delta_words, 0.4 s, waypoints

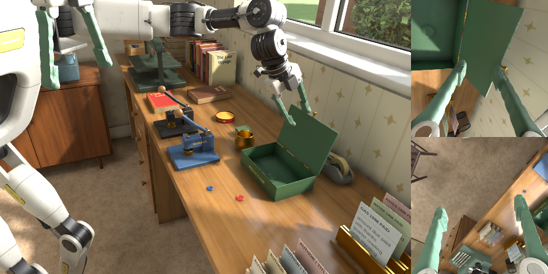R -239 180 544, 0 100 0, 40 0 92, 124. L 289 410 819, 48 87 9, 77 -47 42, 50. Camera 638, 0 52 86, 100 0 0

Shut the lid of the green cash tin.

R right 0 L right 32 up 9 away 15 tipaway 10 cw 1 tipright 5
